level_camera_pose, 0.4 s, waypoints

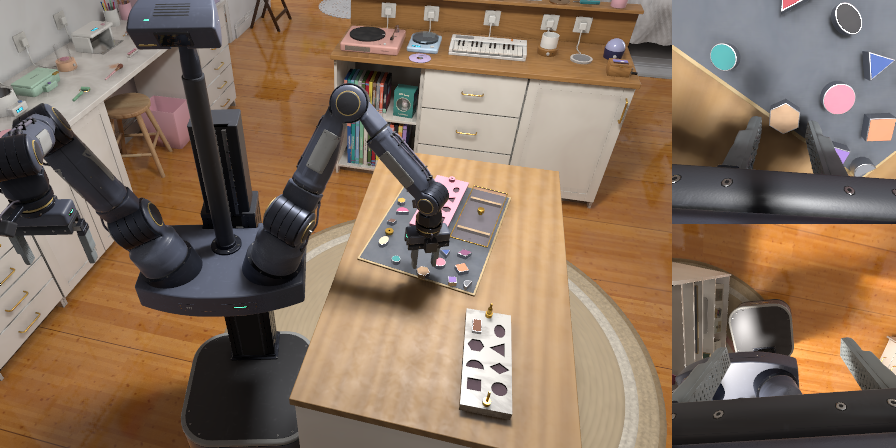R -534 699 738, 0 100 0, -100 0 -2, 110. L 229 1048 1067, 0 100 0, 99 0 14, 44. Base. Camera 1983, -1 65 76, 100 1 0
R366675435500600500400500498110 L557762517500600500599500514044 B500500500

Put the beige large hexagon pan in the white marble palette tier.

L557769517500600500599500515044
